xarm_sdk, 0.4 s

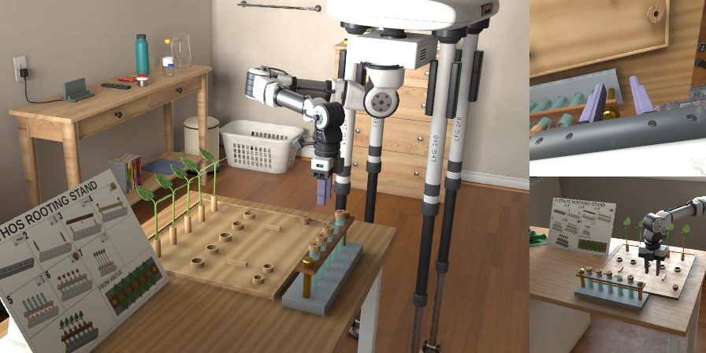R 617 15 136, 1 1 -100, -99 -17 -1, 37. Base. Camera 2021 689 775, -80 -49 -35, -53 85 2
arm.set_servo_cartesian([616.9, 14.6, 136.2, -179.6, 0.3, -80.4])
arm.set_gripper_position(286)
base.move(0.0, 0.0, 0.0)

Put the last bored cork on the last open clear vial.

arm.set_servo_cartesian([552.1, -64.5, 91.2, -179.9, -0.1, -80.4])
base.move(0.1, 0.1, 0.0)
